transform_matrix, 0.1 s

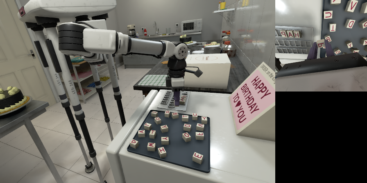R 680 96 74, -1 -1 -100, 61 -79 0, 25. Base. Camera 989 -406 409, -68 60 -42, 70 70 -12
matrix: 0.792 0.610 -0.007 0.680 0.610 -0.792 -0.009 0.096 -0.011 0.003 -1.000 0.074; gripper: 0.025
base: 0.000 0.000 0.000

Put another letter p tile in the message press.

matrix: 0.979 0.201 -0.010 0.667 0.201 -0.979 -0.005 0.134 -0.011 0.003 -1.000 0.075; gripper: 0.019
